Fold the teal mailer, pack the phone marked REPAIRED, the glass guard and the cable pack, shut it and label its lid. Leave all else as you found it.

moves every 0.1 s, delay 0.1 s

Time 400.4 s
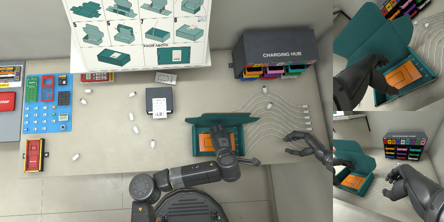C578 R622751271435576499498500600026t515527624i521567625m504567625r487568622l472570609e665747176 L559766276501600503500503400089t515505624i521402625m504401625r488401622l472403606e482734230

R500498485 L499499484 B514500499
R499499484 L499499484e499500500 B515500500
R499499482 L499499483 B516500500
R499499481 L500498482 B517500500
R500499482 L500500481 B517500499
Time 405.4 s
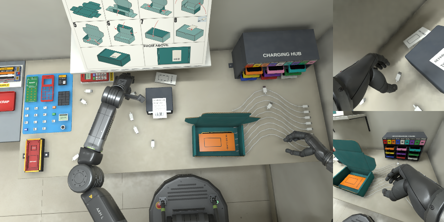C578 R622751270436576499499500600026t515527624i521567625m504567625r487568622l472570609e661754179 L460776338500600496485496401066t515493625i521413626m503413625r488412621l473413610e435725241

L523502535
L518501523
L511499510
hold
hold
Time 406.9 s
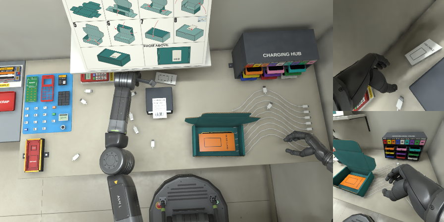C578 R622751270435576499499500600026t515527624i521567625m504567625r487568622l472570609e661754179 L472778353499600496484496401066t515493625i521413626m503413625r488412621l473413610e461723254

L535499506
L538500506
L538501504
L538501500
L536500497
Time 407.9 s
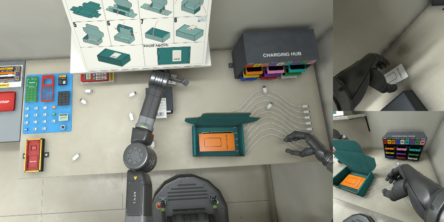C578 R622751270435576499499500600026t515527624i521567625m504567625r487568622l472570609e661754179 L502781354499600496485496401066t515493625i521413626m503413625r488412621l473413610e478723257

L499510499
L499508499
L499507499
L499504499
hold
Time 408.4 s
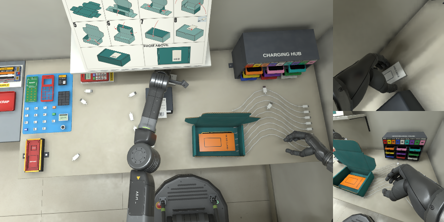C578 R622751270435576499499500600026t515527624i521567625m504567625r487568622l472570609e661754179 L502786354499600496485496401066t515493625i521413626m503413625r488412621l473413610e482725256

hold
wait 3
L498498499
hold
hold
hold
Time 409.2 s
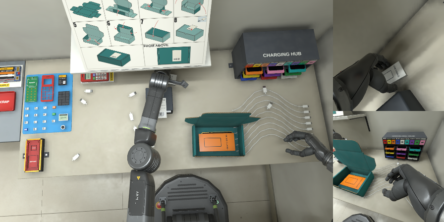C578 R622751270435576499499500600026t515527624i521567625m504567625r487568622l472570609e661754179 L502786354499600496485496401066t515493625i521413626m503413625r488412621l473413610e482725256

Lt500499500i500502500m501503500r500503500l500499499
Lt500497500i500504500m501505500r500505500l500502499
Li500504500r500505500l500501499
Li500505500m500505500r500505500
Lt500497500i500505500m500505500r500505500
Li500505500m500505500r500505500l499497498
Lt500497500i500505500m500505500r500505500l499492498
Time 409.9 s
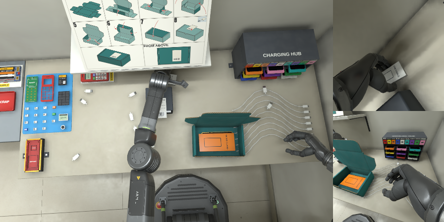C578 R622751270435576499499500600026t515527624i521567625m504567625r487568622l472570609e661754179 L502786354499600496485496401056t515490625i521419626m504419625r488419621l474417611e482725256

Lt500497500i500505500m500505500r500505500
Lt500496500i500505500m500505500r500505500
Li500506500m500505500r500505500
Lt500500499i500502500m499500500r500505500
Lt500494499i500502499m500501499r500502500
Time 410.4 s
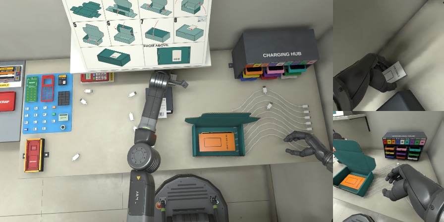C578 R622751270435576499499500600026t515527624i521567625m504567625r487568622l472570609e661754179 L502786354499600496485496401047t515488625i521426626m504426626r488426622l473410609e482725256

Lt500488499i500503499m500501499
Lt500484498i500505499m500503499r500501500l500501500
Li500506499
Li500508499m500505499
Lr500503499l500501500
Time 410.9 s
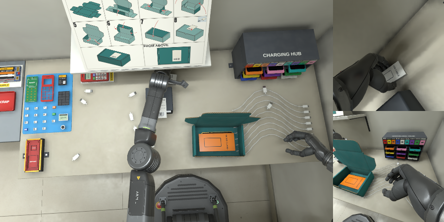C578 R622751270435576499499500600026t515527624i521567625m504567625r487568622l472570609e661754179 L502786354499600496485496401045t516486624i521426625m504426625r488427622l473411609e482725256

Ll500502501
hold
hold
L499494499r500502500l500499500
L498488499
L495479501
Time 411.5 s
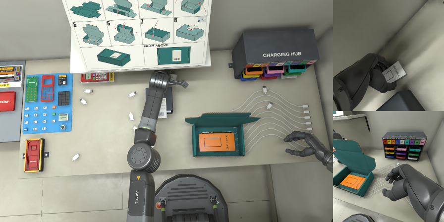C578 R622751270435576499499500600026t515527624i521567625m504567625r487568622l472570609e661754179 L502785354499600496485496401045t516486624i521426625m504427625r487427622l472412610e481725256

L493476502
L495481501
hold
L499497499
hold
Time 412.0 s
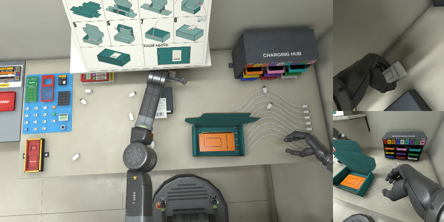C578 R622751270435576499499500600026t515527624i521567625m504567625r487568622l472570609e661754179 L500778355499600496484496401045t516486624i521426625m504427625r487427622l472412610e478722257

Lt498486499l500498499
hold
L492499500
L480499502
L468499503
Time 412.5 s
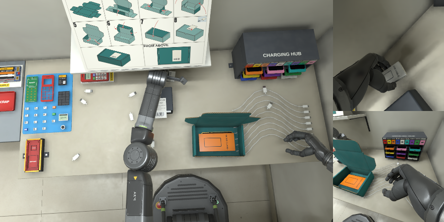C578 R622751270435576499499500600026t515527624i521567625m504567625r487568622l472570609e661754179 L499778355499600496484496401045t515487625i521427625m504427625r487427622l473413610e479722257

L463499502
L462498500
L460498498
L457497496
L457498492e458504495
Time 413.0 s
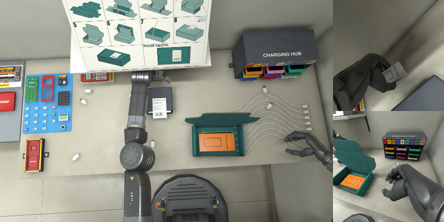C578 R622751270435576499499500600026t515527624i521567625m504567625r487568622l472570609e661754179 L483777356499600496485496401045t515487625i521427625m504427625r487427622l473413610e475720257

L455498488t501486498m500504499r501503499
L452499484
L455497481
L464494478
L476492472
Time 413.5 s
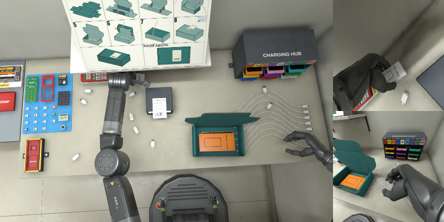C578 R622751270435576499499500600026t515527624i521567625m504567625r487568622l472570609e661754179 L460777350499600497485496401045t516486625i521427625m504427625r488427622l473413610e448723249

L486490462
L493487454e446498464
L500486446
L505486444
L510487443
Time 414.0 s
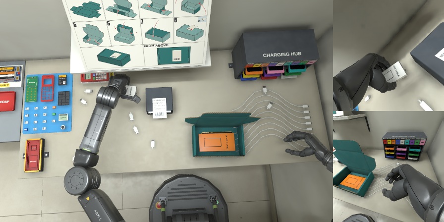C578 R622751270435576499499500600026t515527624i521567625m504567625r487568622l472570609e661754179 L455772333499600497485497401045t516486625i521427625m504427625r488427621l473413610e427724236

L512487444
L513488445499499499500
L513488445e477491469
L514489446499498500500
L515489449499498500500
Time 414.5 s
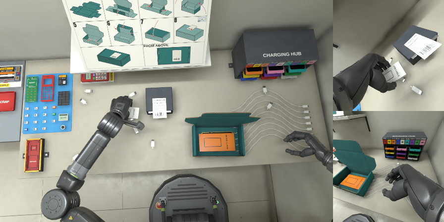C578 R622751270435576499499500600026t515527624i521567625m504567625r487568622l472570609e661754179 L460767306499600497486497401045t516486625i521427625m504427625r488427621l473413610e413721218

L518490453499497500500
L524491457
L535492462499498500500
L545492466499498500500
L554493472500498500500e516503530
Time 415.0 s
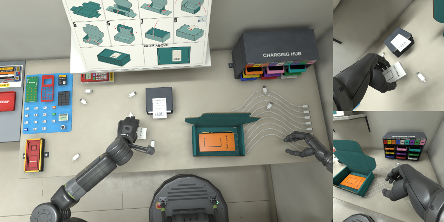C578 R622751270435576499499500600026t515527624i521567625m504567625r487568622l472570609e661754179 L470763284499600496490496401045t516486625i521427625m504427625r488427621l473413610e408719210

L556494478500497500500
L554496484
L552498488499498499500
L550499493499498499500
L550500497499497500500
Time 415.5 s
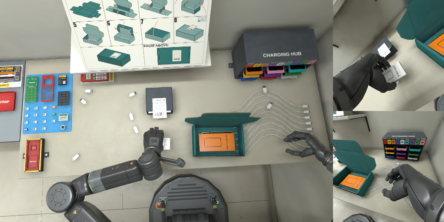C578 R622751270435576499499500600026t515527624i521567625m504567625r487568622l472570609e661754179 L496761274499600496494496400045t516486625i521427625m504427625r488427621l473412610e419722227

L551500500e547504540
L551500501500498500500e550502536
L550500503501498500500t499486498r500502499e550501531
L547501503501498500500e549503526
L545501503500498500500e548502522
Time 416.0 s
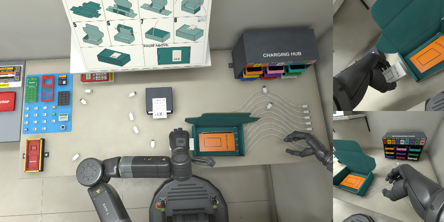C578 R622751270435576499499500600026t515527624i521567625m504567625r487568622l472570609e661754179 L520761273500600496498496400045t516486624i521427625m504427625r488427621l473412610e441724246

L543501503500498499500e546502518
L541502503e543501514
L540503503r500501500e540493512
L538503504e538488510
L536504504e536489508
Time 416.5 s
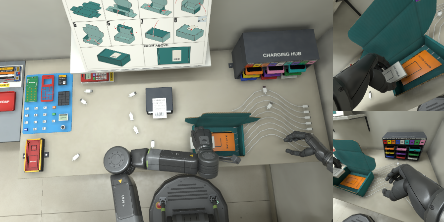C578 R622751270435576499499500600026t515527624i521567625m504567625r487568622l472570609e661754179 L541762275500600496500496400045t515486624i521427625m504427625r488427621l473412609e463724254

L533504504
L528503503
L517501502
hold
hold
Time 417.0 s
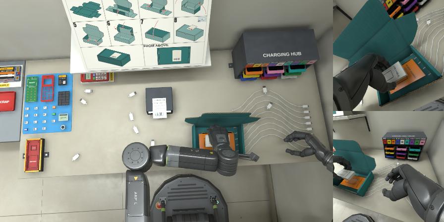C578 R622751270435576499499500600026t515527624i521567625m504567625r487568622l472570609e661754179 L556764277500600496500496400045t515486624i521427625m504427625r488427621l473412609e477722257

hold
hold
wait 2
L499500500
hold
L499500500
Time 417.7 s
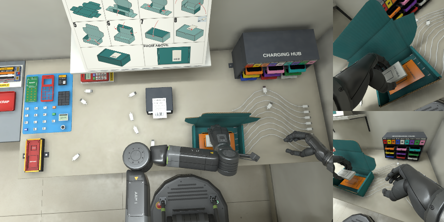C578 R622751270435576499499500600026t515527624i521567625m504567625r487568622l472570609e661754179 L557764277500600496500496400045t515486624i521427625m504427625r488427621l473411609e477722257

hold
hold
L503501502
L506504504
L506510504
L502515503
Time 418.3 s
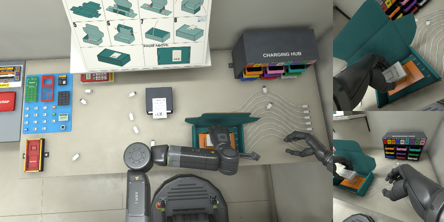C578 R622751270435576499499500600026t515527624i521567625m504567625r487568622l472570609e661754179 L558765278500600496500496400045t515486624i521427625m504427625r488427621l473411609e478723257

L499520502
L498522500
L499522499
L499521499e502508498
L499516500
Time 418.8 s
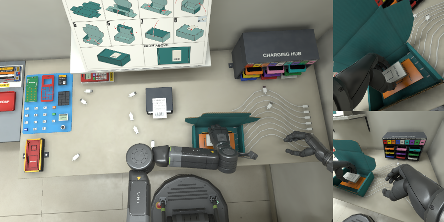C578 R622751270435576499499500600026t515527624i521567625m504567625r487568622l472570609e661754179 L558774279500600496500496400045t515486624i521427625m504427625r488427621l473411609e478728255

L499510500
L499506500t501486499
L499505500
hold
hold
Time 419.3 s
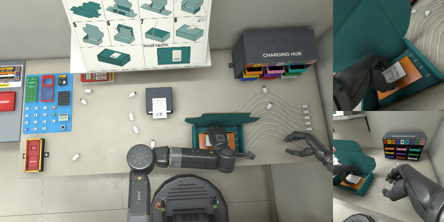C578 R622751270435576499499500600026t515527624i521567625m504567625r487568622l472570609e661754179 L559780279500600496500496400045t515486625i521427625m504427625r488427621l473411609e478730255

hold
Lt500490499i500505499m500503499l500499500
Lt500497500i500502500m500501500r500501500
Lt500501500i500499500m500499500r500499500
Lt500501500i500499500m500499500r500498500l500499500
Lt500501500i500498500m500498500r500497500l500498499
Lt500502500i500498500m500497500r500497500l500498499
Lt500505500i500493500m500493500r500493500l500494498
Lt500507500i500490500m500491500r500490500
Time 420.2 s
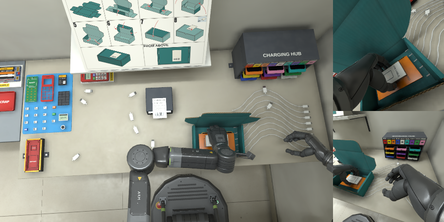C578 R622751270435576499499500600026t515527624i521567625m504567625r487568622l472570609e661754179 L558781279500600496500496400050t515489625i521424626m504424625r488424621l473411609e478730255

Lt500503500i500492500m500492500
Lt500500499m500494500
Lm500496500l499500500
Lm500497500l500501500
Lt499499500l500502501
